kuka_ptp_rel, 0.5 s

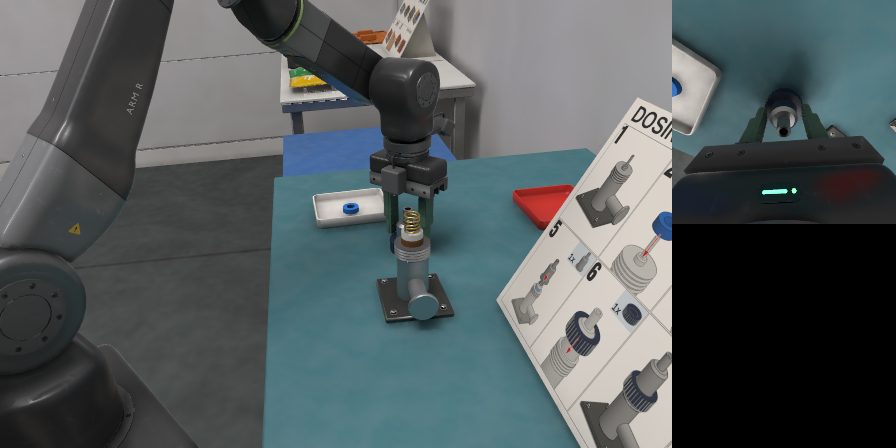R joints -5 46 79 0 55 -2, 605 -17 35, -1 0 -100, 13 -99 0, 50. Torso joints 441. Camera 16 -578 461, 56 70 -45, 76 -65 -7

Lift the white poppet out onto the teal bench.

PTP_REL {A1 0.55, A2 -6.66, A3 -2.22, A4 0.00, A5 8.88, A6 -0.54}
